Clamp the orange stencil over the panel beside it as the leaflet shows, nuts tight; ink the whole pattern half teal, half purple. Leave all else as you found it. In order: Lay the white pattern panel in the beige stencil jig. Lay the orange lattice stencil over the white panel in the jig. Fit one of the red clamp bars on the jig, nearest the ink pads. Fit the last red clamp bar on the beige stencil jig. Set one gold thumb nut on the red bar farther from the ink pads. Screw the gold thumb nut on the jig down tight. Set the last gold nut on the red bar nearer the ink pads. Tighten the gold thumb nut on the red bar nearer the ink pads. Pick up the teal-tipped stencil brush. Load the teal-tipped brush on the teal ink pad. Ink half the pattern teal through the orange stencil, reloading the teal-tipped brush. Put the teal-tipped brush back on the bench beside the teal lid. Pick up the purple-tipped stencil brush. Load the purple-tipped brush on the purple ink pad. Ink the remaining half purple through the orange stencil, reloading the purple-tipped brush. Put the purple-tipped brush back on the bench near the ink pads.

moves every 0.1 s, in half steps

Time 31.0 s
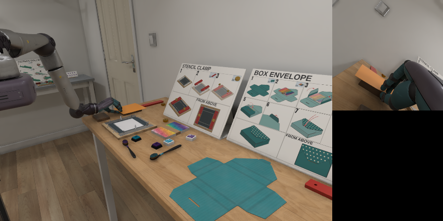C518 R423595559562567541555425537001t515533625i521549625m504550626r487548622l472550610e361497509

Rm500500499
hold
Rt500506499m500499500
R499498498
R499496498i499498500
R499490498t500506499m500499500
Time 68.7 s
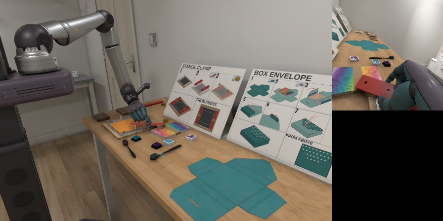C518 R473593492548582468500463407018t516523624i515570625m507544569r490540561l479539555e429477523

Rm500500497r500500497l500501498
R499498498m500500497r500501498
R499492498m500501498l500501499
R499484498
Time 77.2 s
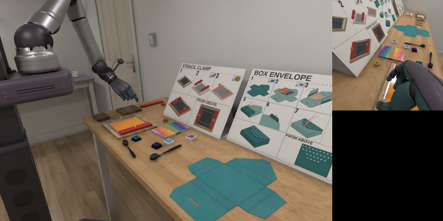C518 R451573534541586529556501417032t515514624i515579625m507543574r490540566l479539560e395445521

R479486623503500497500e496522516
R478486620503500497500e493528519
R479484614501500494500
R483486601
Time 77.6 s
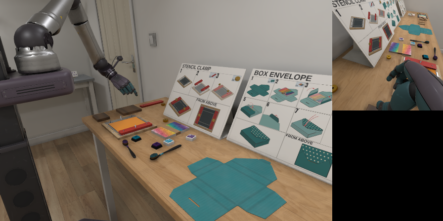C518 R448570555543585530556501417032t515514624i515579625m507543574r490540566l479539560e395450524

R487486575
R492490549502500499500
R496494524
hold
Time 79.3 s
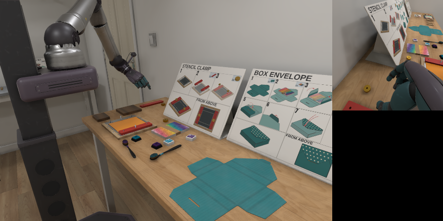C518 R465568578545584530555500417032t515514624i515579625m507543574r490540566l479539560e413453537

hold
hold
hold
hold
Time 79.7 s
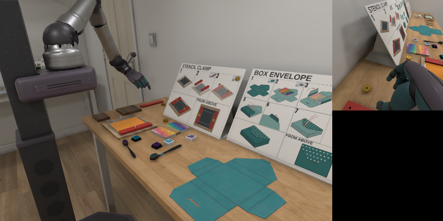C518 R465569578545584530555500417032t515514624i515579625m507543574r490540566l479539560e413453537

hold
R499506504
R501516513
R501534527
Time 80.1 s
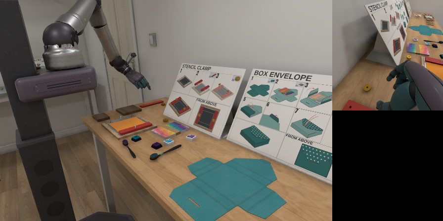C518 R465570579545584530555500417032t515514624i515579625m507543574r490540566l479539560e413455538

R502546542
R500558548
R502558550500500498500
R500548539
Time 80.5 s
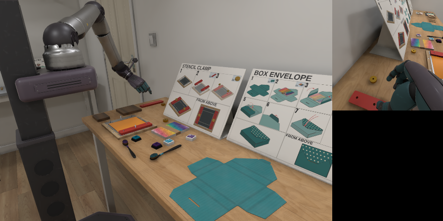C518 R465579587545584530555500417032t515514624i515579625m507543574r490540566l479539560e415466543

R499532527
R499516512
hold
hold
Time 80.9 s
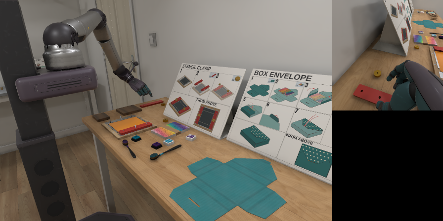C518 R465584591546584530555500416032t515514624i515579625m507543574r490540566l479539560e415472545

hold
R502504499
R506514501
R509530504
R513544507
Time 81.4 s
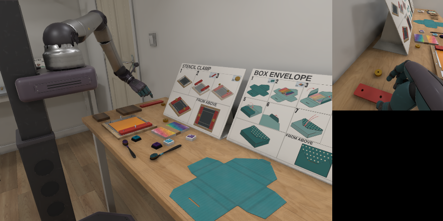C518 R466586592546584530555500417032t515514624i515579625m507543574r490540566l479539560e416475545

R513550507500502500500e502556509
R511550505
R507542504
R504534501
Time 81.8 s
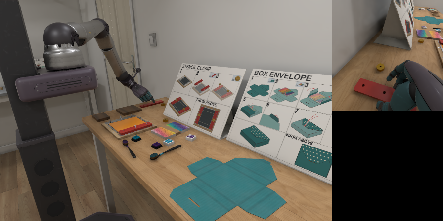C518 R468595593546584529554500416032t515514624i515579625m507543574r490540566l479539560e416484547

R502524499
R500514498
R499506498
hold
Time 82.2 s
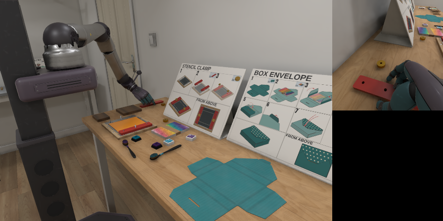C518 R469598593546584530554500416032t516514624i515579625m507543574r490540566l479539560e417488547

hold
Rt499505500i500495500
hold
Ri500495500
Rt499505500i500495500
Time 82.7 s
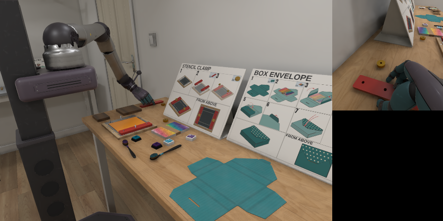C518 R468598593546584530554500416027t516517625i515575625m507543574r490540566l479539560e417488547

Ri500495500
Rt499505500i500495500
Rt499505500i500495500
Rt499505500i500495500
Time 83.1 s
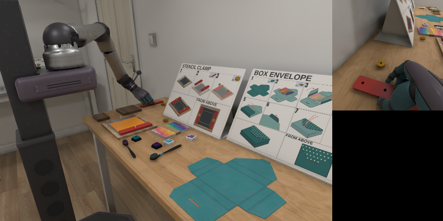C518 R468598593546584530554500416021t516521625i515571626m507543574r490540566l479539560e417488547

Rt499502500i500494500
Rt499505499i500494499l500500499
Rt499511497i501489497m500500497r500500497l501501498
Rt500516496i502485496l501500497
Ri502486496m500500497r500500497l501501497
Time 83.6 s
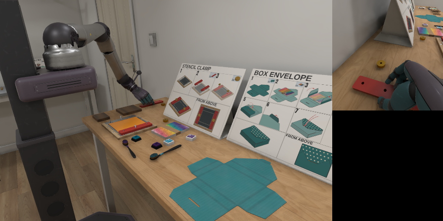C518 R469598593546584530554500416019t516522624i515568625m507544572r490540564l479539558e417488547

Rt500516496i502485496m500500497r500500497
Rm500500497r500500497l500500498
Rm500500497r500500497l500500498
Rm500500497r500500497l500500498
hold
R501496496m500500497r500501497l500501498
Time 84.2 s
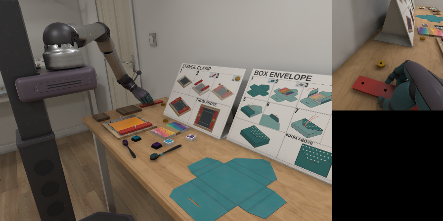C518 R469598593546584530554500416018t516523624i515568625m507544567r490540559l479540554e417488547

R501490496
R498476493t501513498i502488497m500500497l500501498
R495458488t501509499i501492498m500501498r499501499
R488442472t501507499i501493499r499502500
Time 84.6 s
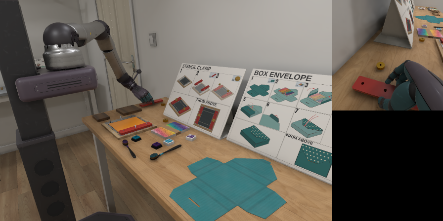C518 R468595593546584530554500416019t515522625i515569625m507544563r490541557l478541552e417484547

R481432454t501509498m500501501
R470436431t501510498i501491498m500500501e476406482
R461448408t501511498i501489497r500501499l500501500e466410479
R454464389500500500500t501512498i502487497m500500499e462420478
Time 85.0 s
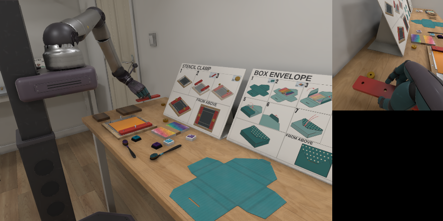C518 R464585582546584530555500416019t516523624i515569626m507545564r490543557l478541551e413468544

R450480380t501514497i502486496e460434480
R447492375t501516496i502485496e457450483
R447498373e454460484
R445498373e450468485
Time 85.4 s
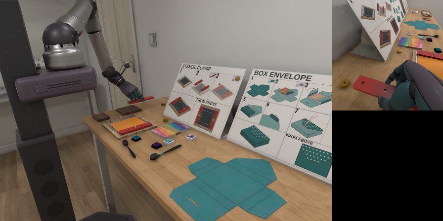C518 R455583561546584530555500416019t516523624i514569625m507545563r490543556l478542551e405458540

R445498373500500502500e448474487
R448498371
R448500371
R449502376
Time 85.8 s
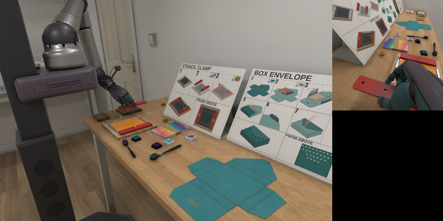C518 R446583539545584530555501417019t516523624i514569625m507545563r490543556l478542551e396454538

R450504380
R456510396e435520496
R465518417t501511498i502489498l500500499e440530499
R477522443t501509498i502491498e456536503
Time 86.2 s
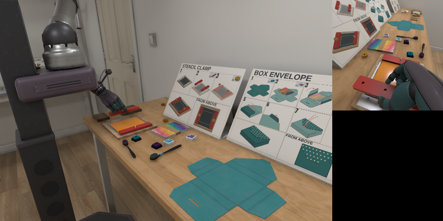C518 R438584521545584530555501417019t516523624i514569625m507545563r490543556l478542551e385457537

R487522468t500508499i501492499e478530507
R496516484t500507499i501492498m500500501r500499501l501500501e490524506
Rl501499502e499512504
hold
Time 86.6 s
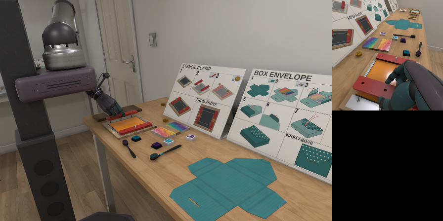C518 R436588517545584530555500416020t516522625i515569625m507545564r490542557l478542551e381461538

Ri501493499m500500501r500500501
hold
hold
R498500501
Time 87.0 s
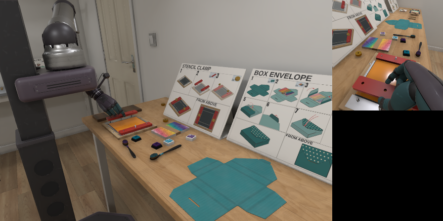C518 R436588517545584530555500416020t515522625i515569626m507545565r490542558l478541552e381461538

R496500507
R490500514
R486500521500502500500
R485500525
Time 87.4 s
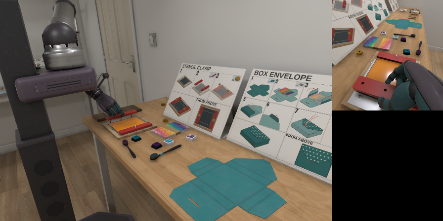C518 R435588519545584530555500416020t515522625i515569626m507545565r490542558l478541552e382460538

R485500525
R488500522t501508498i501492498
R490498514t501510498i501490498r500500499
Rt502511498i502489497m500500499l500501499
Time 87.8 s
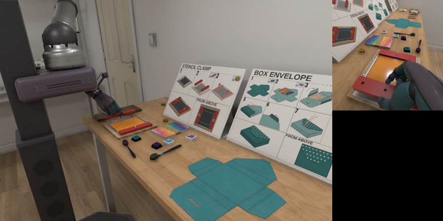C518 R433588523545584529554500416019t516523624i515569626m507545565r490542558l478541552e384459538

Rt502513498i502488497
Rt501514497i502486496r500501499
R500500498t501516496i502485496m500500499
hold
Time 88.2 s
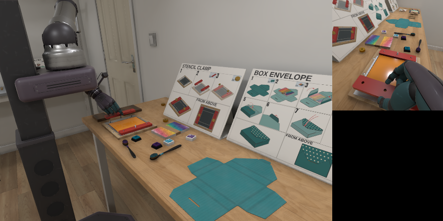C518 R432588524545584529554500416019t516523625i515568625m507545564r490543557l478542551e384459538

Rr500500499
R500502498
R500506498
R499510498
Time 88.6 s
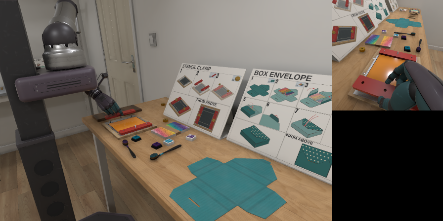C518 R432589524545584529554500416019t516523624i515568625m507545563r490543556l478542551e384460539

R499512498
R499512498
R500512498
R500512498
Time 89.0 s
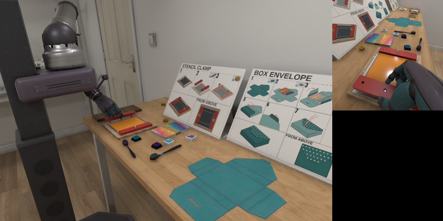C518 R432591524545584529554500416019t516523624i515568625m507545563r490543556l478542551e384462539

R500512498
R500512498
R500510498
R500510498
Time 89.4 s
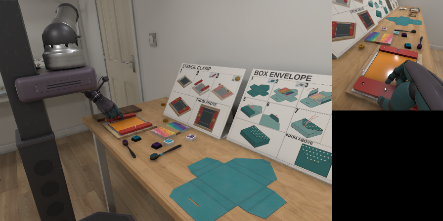C518 R432593524545584529554500416019t516523624i515568625m507545563r490543556l478542551e384465540

R500510498
R500512498
R500510498
hold
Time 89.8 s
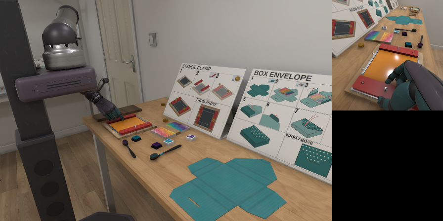C518 R432595524545584529554500416019t516523624i515568625m507545563r490543556l478542551e383467541

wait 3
Rt500512498i501489498
Rt500504499i500496499
Rt500499500i500501500
Rt500497500i500503500
Rt500495500i500505500
Rt499492500i500509500m500499505r500498503l501498502
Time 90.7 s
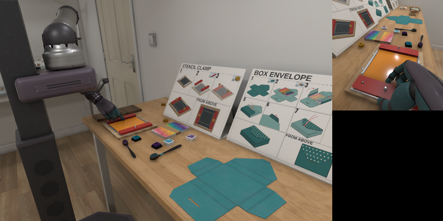C518 R432595524545584529554500416025t516519624i515572625m507545563r490543556l478542551e383467541

Rt499495500i500510500m500500506r500497504l500499502
Ri500509500m499500506r500498506l501498505
Ri500506500m499500506l500499504
Rm500499505
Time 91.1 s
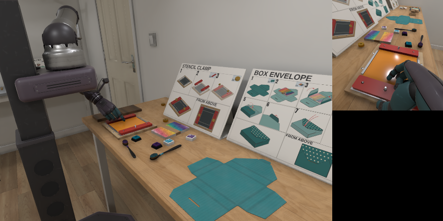C518 R432595524545584529554500416033t516515624i515582625m506544571r490540562l478539556e383467541

Ri500498500r500500502l500500502
Ri500496500m500500502r500500502
Rr500500502l501500502
R499494498r500500502
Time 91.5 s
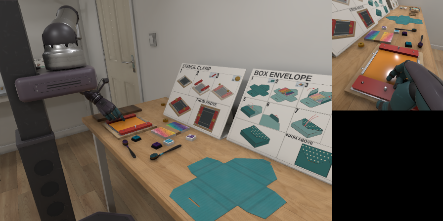C518 R432595524545584529554500416032t516515624i515579625m506544574r490540565l479539558e383467541

R500486498
R500470498r500500501l500500501
R504456501t500504500i500497500
R510446509496498501500i500496500m500500499e521442481
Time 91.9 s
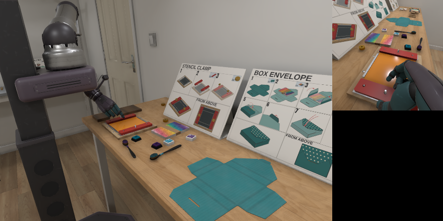C518 R433590524545584529554500416029t516516624i515577625m506544574r490540566l479539559e384462540

R523442522493494502500i500497500m500500501e534438480
R543450542486486507500t500504499i501495499m500500499e556446483
R563462559482478508500t499500500i500499500m500500501e568458490
R580478576477472511500i500501500e580474495
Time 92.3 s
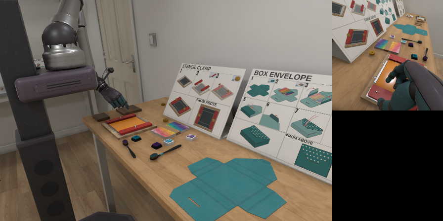C518 R440582532539588526562495422024t515519624i516574625m506543574r490540566l479539559e393452537

R588488586474468512500e583486498
R593494591474466514500e585494499
R594496594474466514500
R594496592476464515500
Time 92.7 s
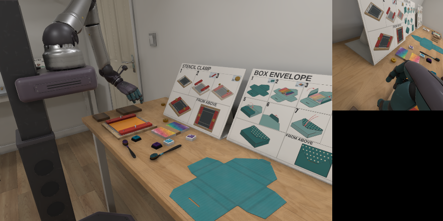C518 R456581548527595517577490437026t515518624i515575625m506544575r490540566l479539559e408451536

R593496591478464515500
R593496591479464517500
R594498592481462518500e582518492
R593500591483462518500e582526492
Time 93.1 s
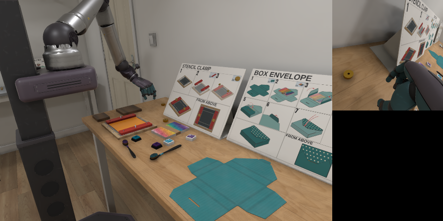C518 R470581563515598510588491453026t515518624i515575625m506544575r490540566l479539559e424453535

R589506588483464518500e581536491
R581512580485466517500e578544493
R571518569488470516500e570550493
R553516551493478513500e553542495
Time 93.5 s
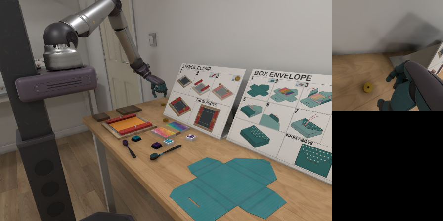C518 R485584579502600501597498475026t515518624i515575625m506544575r490540566l479539559e438459534

R533514533496486509500
R517506515499492504500
R505502505
hold
